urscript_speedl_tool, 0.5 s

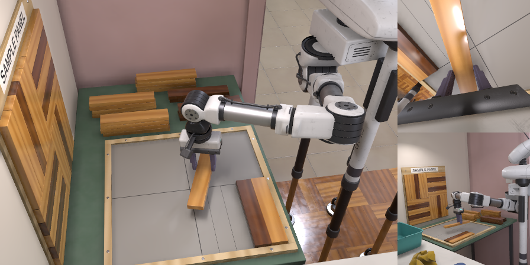R 17 896 861, 10 99 2, -98 10 19, 44. Base. Camera 977, 0 67 75, 100 0 0

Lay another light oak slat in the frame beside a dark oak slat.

speedl(in_tool([0.143, -0.143, 0.036, 0.06, -0.01, -0.57]), a=5)
rq_move(173)
set_base([0.000, 0.000, 0.000])
